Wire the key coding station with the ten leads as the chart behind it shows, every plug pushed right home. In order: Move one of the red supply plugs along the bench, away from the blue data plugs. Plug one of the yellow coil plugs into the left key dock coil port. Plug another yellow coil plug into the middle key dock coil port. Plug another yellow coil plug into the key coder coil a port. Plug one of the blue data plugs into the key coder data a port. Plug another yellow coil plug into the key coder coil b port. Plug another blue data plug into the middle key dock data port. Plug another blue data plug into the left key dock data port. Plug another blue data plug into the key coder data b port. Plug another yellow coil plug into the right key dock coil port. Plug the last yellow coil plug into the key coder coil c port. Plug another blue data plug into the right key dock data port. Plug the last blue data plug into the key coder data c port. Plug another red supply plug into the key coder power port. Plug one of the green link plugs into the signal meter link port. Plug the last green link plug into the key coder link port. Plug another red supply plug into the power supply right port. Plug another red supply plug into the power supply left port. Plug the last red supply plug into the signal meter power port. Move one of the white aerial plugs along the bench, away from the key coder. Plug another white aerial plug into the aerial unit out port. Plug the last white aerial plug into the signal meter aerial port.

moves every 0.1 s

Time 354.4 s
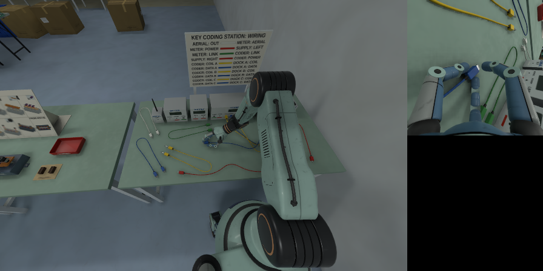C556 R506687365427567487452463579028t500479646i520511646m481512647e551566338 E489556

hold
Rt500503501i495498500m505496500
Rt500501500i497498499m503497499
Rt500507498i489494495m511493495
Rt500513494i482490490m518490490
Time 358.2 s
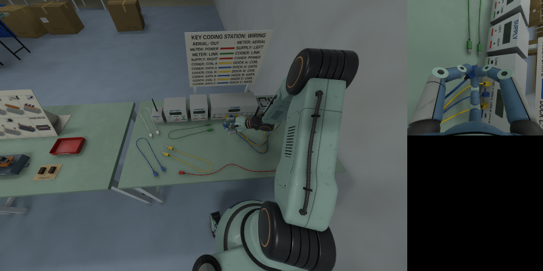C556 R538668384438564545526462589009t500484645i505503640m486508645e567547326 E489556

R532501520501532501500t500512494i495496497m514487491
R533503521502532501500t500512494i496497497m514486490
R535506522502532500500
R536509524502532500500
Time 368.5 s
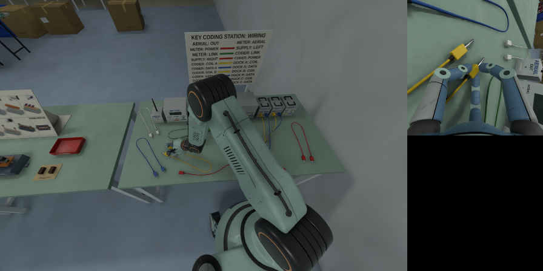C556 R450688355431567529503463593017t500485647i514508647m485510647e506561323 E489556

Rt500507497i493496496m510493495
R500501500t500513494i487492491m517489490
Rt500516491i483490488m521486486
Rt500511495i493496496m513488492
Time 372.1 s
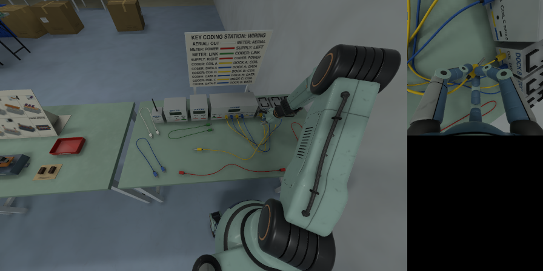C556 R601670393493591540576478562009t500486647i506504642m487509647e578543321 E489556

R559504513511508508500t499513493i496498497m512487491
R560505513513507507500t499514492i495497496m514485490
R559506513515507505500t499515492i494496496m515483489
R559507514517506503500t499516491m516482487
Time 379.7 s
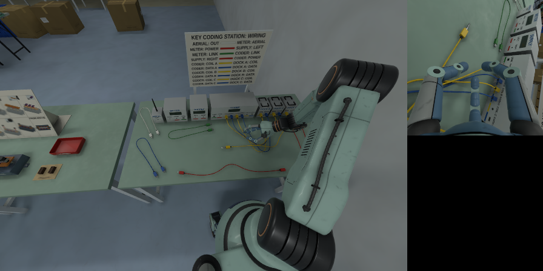C556 R564669367427567515484463591030t500477646i520511646m480511647e588551322 E489556

R452511476500479500500
R453517477500480500500
R458523479499482500500
R472525485499488500500
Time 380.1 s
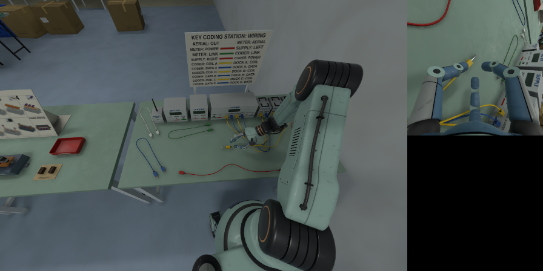C556 R545677356426567494459463584030t500477646i520511646m480511647e578554328 E489556

R486522493500495500500
R495513498
hold
hold
hold
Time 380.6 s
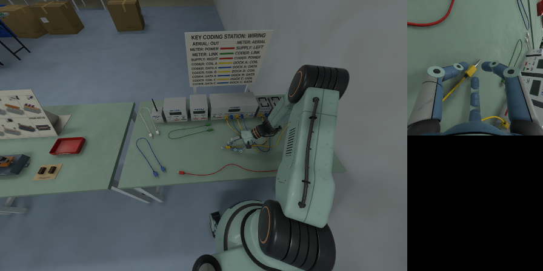C556 R543682355426567492458463583030t500477646i520511646m480511647e576559331 E489556

R496503503500498500500
R492505507500497500500
R494508505500497500500
R499511502500499500500
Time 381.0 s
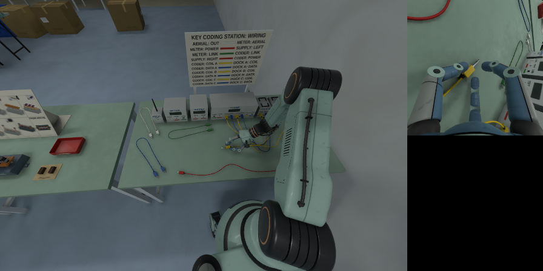C556 R541683357426567490455463581030t500477646i520511646m480511647e575562333 E489556

R500512500
R500510500
hold
R500503500t500499501
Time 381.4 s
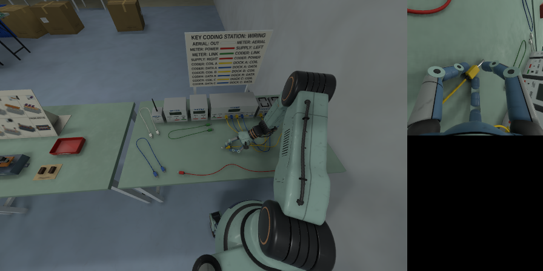C556 R541687357426567490455463581028t500479645i520511646m481512646e575565334 E489556

hold
Rt500497502
Rt500502502i495497500m504496500
Rt500501501i497498499m502497499
Rt500507497i489494495m511493495
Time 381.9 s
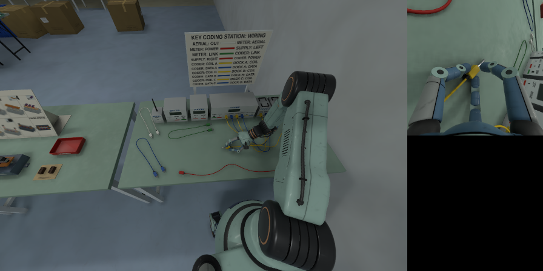C556 R541688357426567489455463581021t500482646i516509646m484510646e575565334 E489556

Rt500512494i482490490m518489490
Rt500514493i482490489m519489489
Rt500508497i494496497m508492495
R500501500t500505498i501500502m505492497
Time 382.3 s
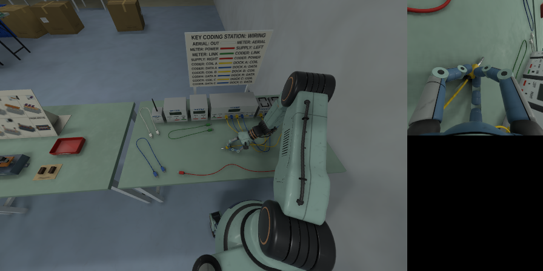C556 R541688357426567490455463581008t500485645i505503640m489510644e575565334 E489556

Rt500507497i500500501m507490495
Rt500508496i499499500m509489494
Rt500509496i495497497m511487492
Rt500511495i494496496m513486491
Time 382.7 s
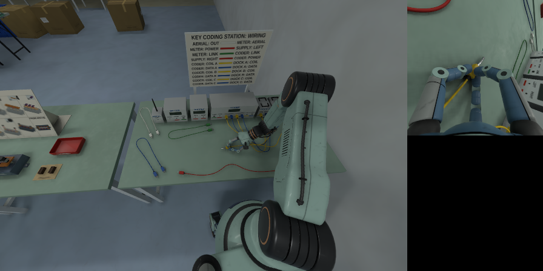C556 R541688357426567490455463581008t500485644i505503641m488509645e575565335 E489556

R501499501i493496496m513485490
R505488503500502500500t500511494
R511476507499506500500t500509496i497499499m510487492
R519468515498515501500t500507497i502502502m508488494
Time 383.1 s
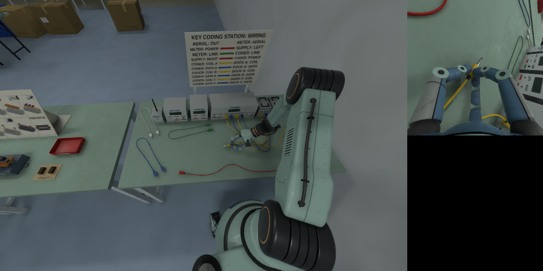C556 R544681360426567494461464585006t500485645i503502640m488508645e576561332 E489556

R525467522498524501500
R526472525497529502500t500508496m507488493
R525479525497531503500i499499499m507488494
R523486524498531503500t500507496i500500499m505490495
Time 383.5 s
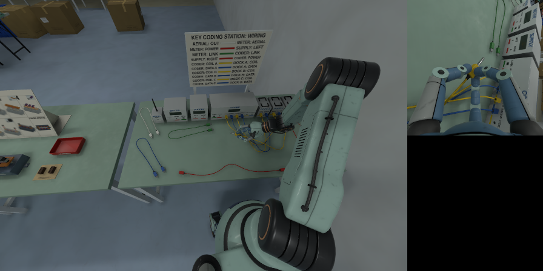C556 R554671370427565520496467594008t500484645i505503641m488508645e582552325 E489556

R521490523498531502500t500508496i498499498m507488494
R520494522498531503500t500510495i497498498m509487493
R519497522499531503500t500511495i495497497m511486491
R519501522500530503500t500513494i495497496m513485490
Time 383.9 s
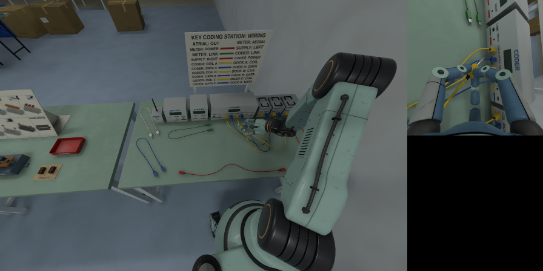C556 R565668382443563553546471584006t500484645i502502639m487507645e583548322 E489556

R520503522500530503500i496497497
R521506524500531503500i497498498
R521509526500531503500i498498499
R521515529501531503500
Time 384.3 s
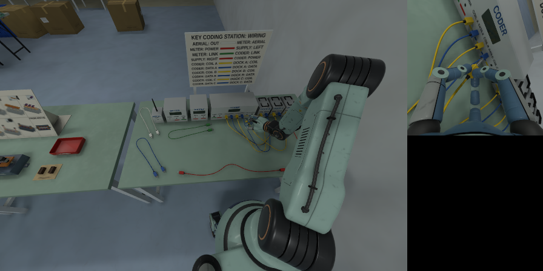C556 R575671393469561573579475555006t500484645i502501639m487507645e581549324 E489556

R520519530501529503500
R514521526501521502500
R506519520501510500500
R502511511501504499500
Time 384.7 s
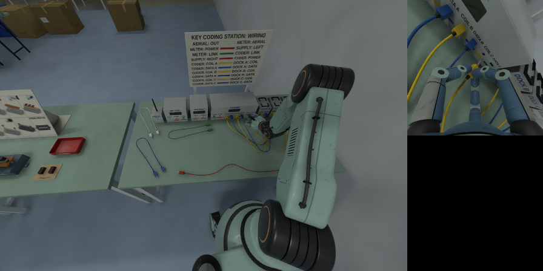C556 R581679403487560579591476533006t500484645i502501639m487507645e578558330 E489556

hold
Rt500511495i502500501m510486492
Rt500509496i505502503m507488494
R500501501
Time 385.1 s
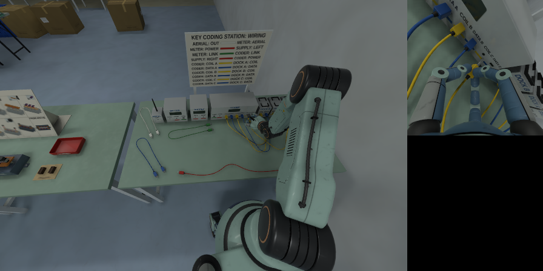C556 R581679403488560579591476532008t500484645i504502640m487507645e577559331 E489556

R499501504500497500500t500509495i500501500m508488493
R498501507500495500500t500505498i503502502m504493497
R499501506
R500501503500499500500
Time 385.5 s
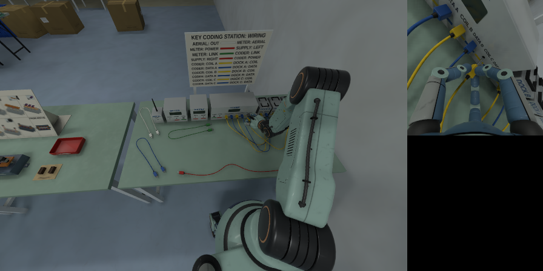C556 R581680406484560579590476536011t500484646i507504642m486508645e578560331 E489556

R500501503i501501500
R500501503
R500501503
R500500504
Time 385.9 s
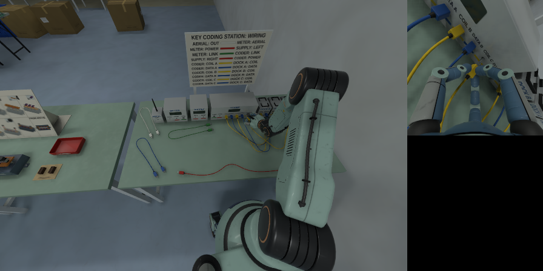C556 R581680407484560579590476537011t500484646i508505642m486508645e578561332 E489556

hold
hold
hold
R500500501t500509496i496497498m508490494
R500500504t500510495i494496497m510488493
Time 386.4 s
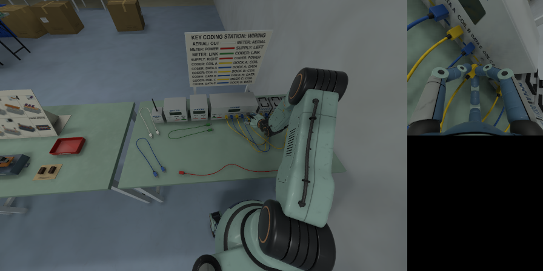C556 R581680408484560579590476537009t500484645i506503641m487508645e578561332 E489556

R500500506t500511494i493496496m511487492
R500500506t500511495
R499500505i498499499
R499500506t500514494i495497498m515486490
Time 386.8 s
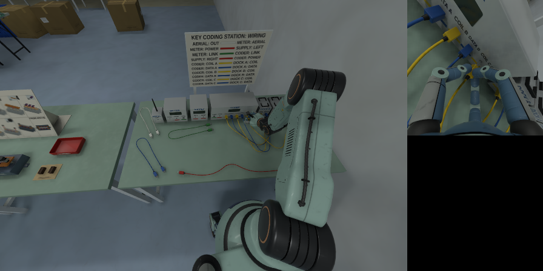C556 R581680410484560579590476537006t500484645i502501639m487507645e577562332 E489556

R500500507t500516491i493496495m518484487
R500500507t500519489i490494492m521483484
R499500507t500521488i487493490m524481481
R499500507t500523486i485491488m527480478
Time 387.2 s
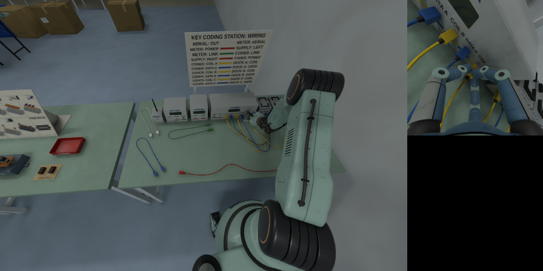C556 R581680412484560579590476537005t500485645i501500639m487507645e577562333 E489556

R499501509t500524485i485491487m528479476
R499501510
R499501511i486492488
R499501510
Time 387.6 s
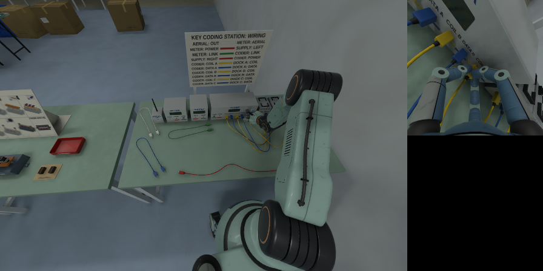C556 R581680415484560578590476537004t500485645i501500638m487507645e577563333 E489556

R499501508
R499501506
R499501506
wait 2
R499501501
R500501498i487491489
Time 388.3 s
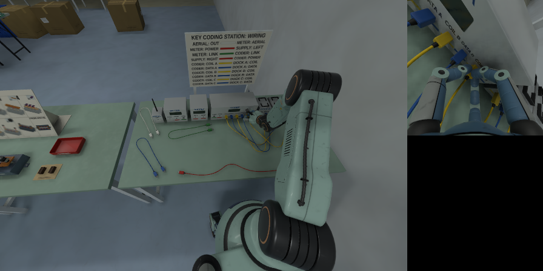C556 R580680415484560579590476537004t500485645i500500638m487507645e577563333 E489556

R500501498
hold
hold
R499501498t500513494i493495495m515488490
Rt500501500i499500500m500499500
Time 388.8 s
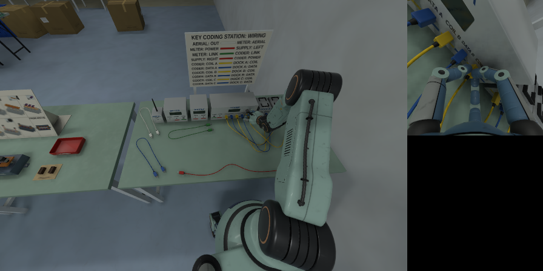C556 R581680414484559579590476536004t500485645i501500639m487507645e577563333 E489556

R500501498t500498500i502501500m498501500
Rt500496499i504502500m497501499
Rt500496499i504502500m497501499
Rm497501500
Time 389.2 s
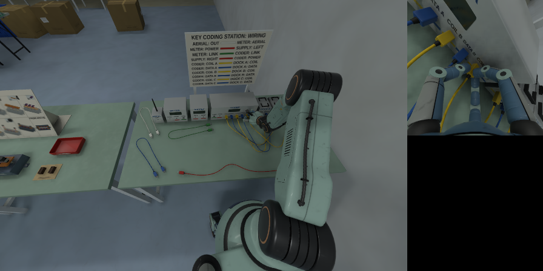C556 R581680414484560579590476537012t500481645i504502639m484509645e577563333 E489556

Rt500499500i506503502
Rt500499501i510506505m498501501
R500499499t500498502i511507506m498501501
R500498497i509506505m498501501
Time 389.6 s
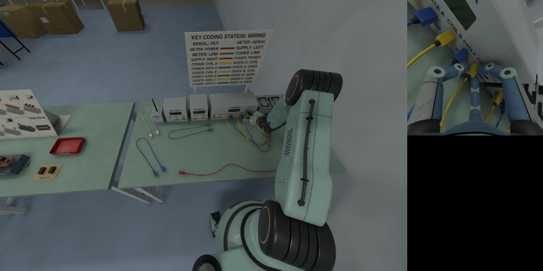C556 R581680413484560579590476537022t500479646i513507643m482510646e577563333 E489556

R498493492500499500500i506504503
R494486487500498500500t500499500i504502501
R485481480500491499500
R473480474499479499500i502501501
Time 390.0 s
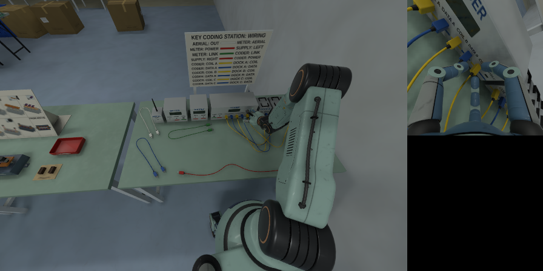C556 R577675408480560578587475542028t500477647i519511646m481511646e576557330 E489556

R465483472499472499500
R462489472499469498500
R461493473499468498500
R459495474499468499500
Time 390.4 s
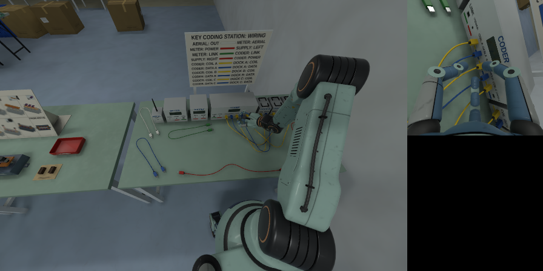C556 R560669395451561561560473575030t500477647i520512647m481511646e576550327 E489556

R459496476499468499500
R460497477499468498500
R461497478499468498500
R462498479500468498500
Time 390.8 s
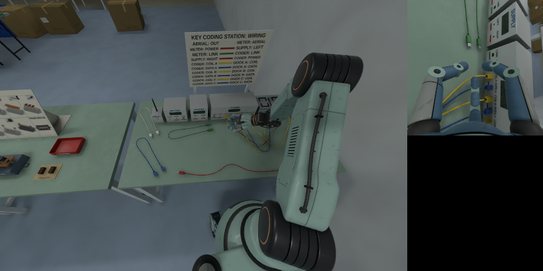C556 R542667385430563533519473594030t500477647i520512647m481511646e572550327 E489556

R462499479500468498500
R463499480500468499500
R464499481501468499500
R465500481501469499500
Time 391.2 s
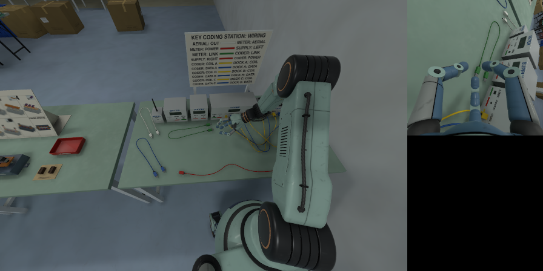C556 R525667375424565498473471592030t500477647i520512647m481511646e563552331 E489556

R465500481501469499500
R465500481501469499500
R464500481501469499500
R465501482502470499500
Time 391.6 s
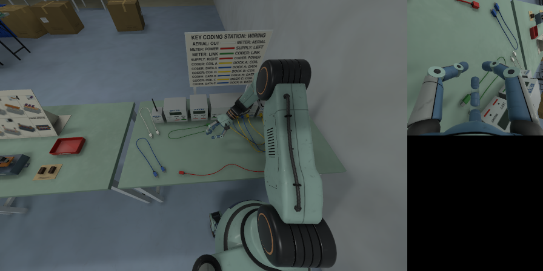C556 R510667365434567465434471569030t500477647i520512647m481511646e550556334 E489556

R464500482502469499500
R464500481501469500500
R463502480501469500500
R463502480502470500500
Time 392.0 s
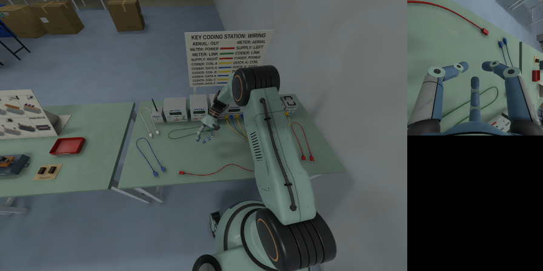C556 R495667356457568441410470531030t500477647i520512647m481511646e534562334 E489556

R462502478502470501500
R461502477502469501500
R460503478502470501500
R459503477501470501500
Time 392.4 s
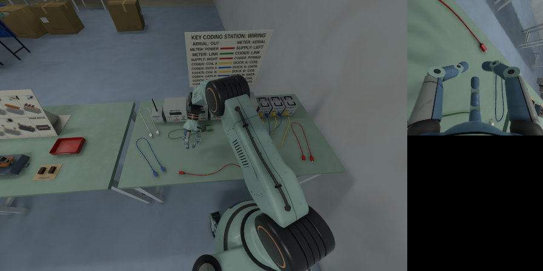C556 R478668346487570430406468485030t500477647i520512647m481511646e515567331 E489556

R458504476501470501500
R457506475501470501500
R457507474501470502500
R457509474501469502500
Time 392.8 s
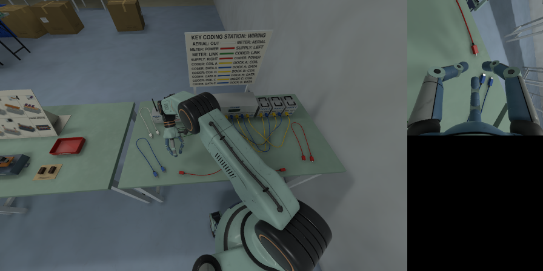C556 R461670335518571432424467444030t500477647i520512647m481511646e496577322 E489556

R458513475501470502500
R459518475501470502500
R467521479500476502500
R479522486500488501500
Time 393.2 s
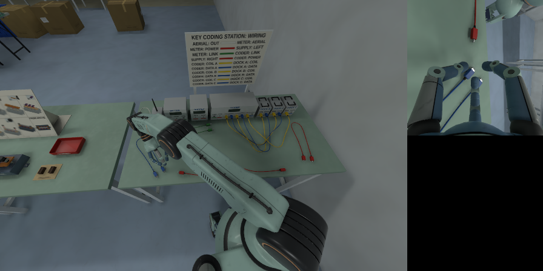C556 R445677326543573446455466417030t500477647i520512647m481511646e480595310 E489556

R491518494500497500500
hold
R500502500
hold
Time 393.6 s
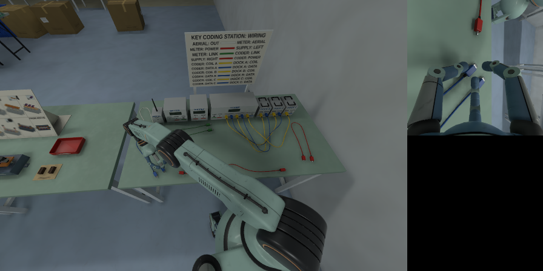C556 R442682324544573448457466416030t500477647i520512647m481511646e478603308 E489556

hold
R499502496500500501500
R498505493
R499508494
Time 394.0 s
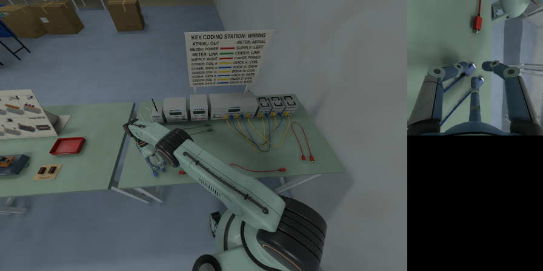C556 R442683322544573448458466416030t500477647i520512647m481511646e478601308 E489556

R500511498
R500511500
R500510500
R500506500
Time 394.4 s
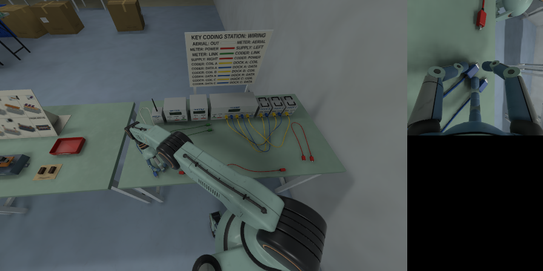C556 R442687322544573448458466416029t500478646i520512647m481511646e478605308 E489556

hold
Rm499500500
Rt500498501
Rt500504501i495497499m503498500
Rt500508501i495497500m508495501
Rt500503501i495497500m503498501
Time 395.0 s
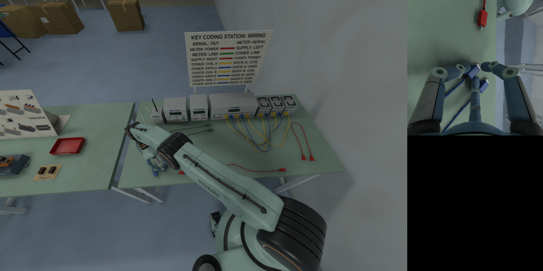C556 R442688322544573448458466416024t500481646i518511647m482511646e477606308 E489556

Rt500504500i496497500m504497500
Rt500499500i495497500m499499499
Rt500506497i493496496m509494495
Rt500511495i487493492m516489491
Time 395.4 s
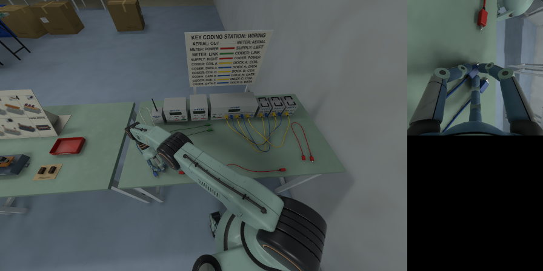C556 R442688322544573448458466416014t500485646i511506646m486510647e478606308 E489556

Rt500516492i483491488m522486487
Rt500511495i494496496m512489492
R500501500i498499499m512488492
Ri500499500m512487491
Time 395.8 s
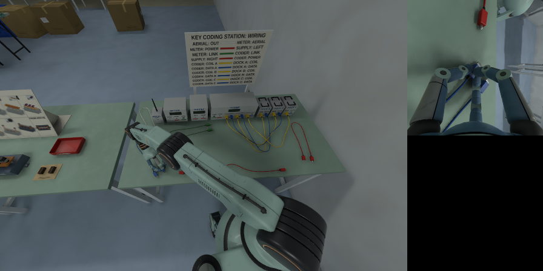C556 R442688322544573448458466416007t500486646i504503641m488510647e478606308 E489556

hold
R500501500t500512494i498498499m514485490
Rt500514493i496497498m516484488
Rt500515492i494496497m518482487
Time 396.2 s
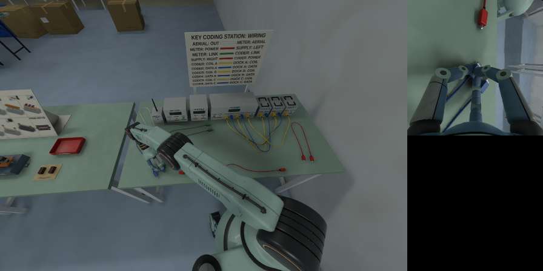C556 R442688322544573448458465416007t500486646i504503641m488510647e478606308 E489556

Rm517482486
R500498500i495497497
R500495500
R500493500t500513493i498499499m514483488
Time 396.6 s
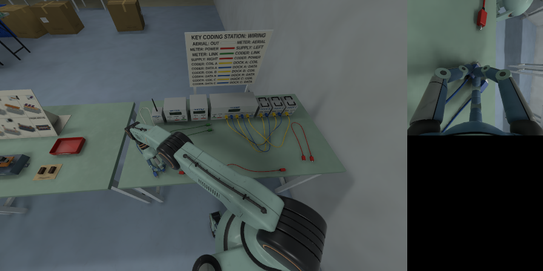C556 R442687322544573448458466416006t500486646i504502641m488510646e478605308 E489556

R500492500t500510495i502501502m511484491
R500494500t500511495
Rt500511494
hold
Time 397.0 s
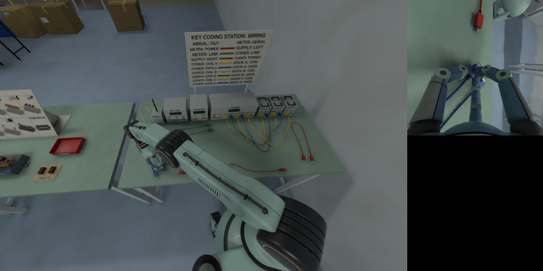C556 R442685322544573448458466416007t500486646i505503642m488509647e478602308 E489556

hold
R503488505
R509475510500502500500
R525470517500511500500
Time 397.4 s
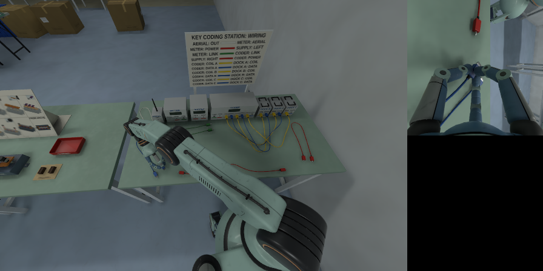C556 R444680324543573447457466417008t500486646i505503642m488509647e479596309 E489556

R541472523499521500500t500512494m511483491
R551476525499525500500t500514493i498499499m513482489
R554482524499525499500t500515492i496498497m514481487
R556486523498526499500t500517491i494497496m516479486
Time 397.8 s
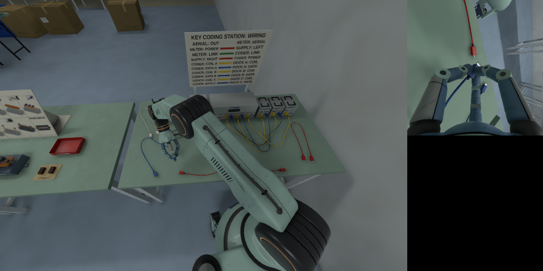C556 R463669333523572435431465437007t500486646i505503642m488509647e495574321 E489556

R557489523498526500500i495497497
R558491522499526500500t500516492i497498499
R558493521499526500500t500511495i504502503m511484491
R558494521498526500500t499511494
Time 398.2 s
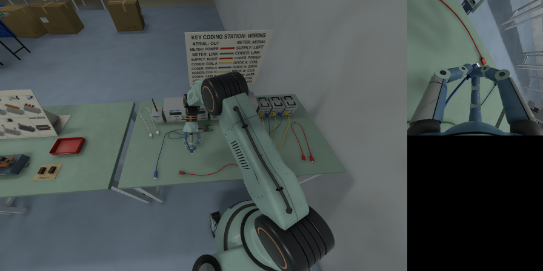C556 R488665343495571430412464470006t500486646i503502641m488508647e518562329 E489556

R557495521498526500500t499513493m512484490
R558496521499527499500i496498497m512485491
R559496521499528500500t500509496i499500499m508490495
R558497520499529500500i500500499m508490494
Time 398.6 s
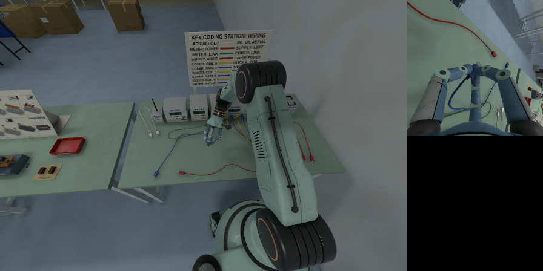C556 R512663352466569436407463509007t500486646i505503642m488509647e541557333 E489556

R558497520498530500500t499510495i502501501m509487493
R558498519499530501500t500512494i497498498m512486491
R557499519499530501500t500509496i501500500m508489494
R557499519499531501500i503502501m507488494
